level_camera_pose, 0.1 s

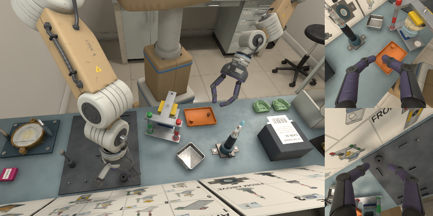R -101 569 211, 0 100 0, -90 0 43, 43, tips 0 -30 146, 0 29 146. L 228 526 464, -39 74 -55, -81 0 58, 12, tips 0 15 146, 0 -14 147. Base. Camera 630, 3 78 63, 100 -4 0
R475642303500600500410500543043t500500500i500500500 L557632366461574445419500558012t500500500i500500500 B500500500

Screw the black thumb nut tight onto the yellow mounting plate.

R475643303500600500410500543042 L557632366461574445419501558012i500499500
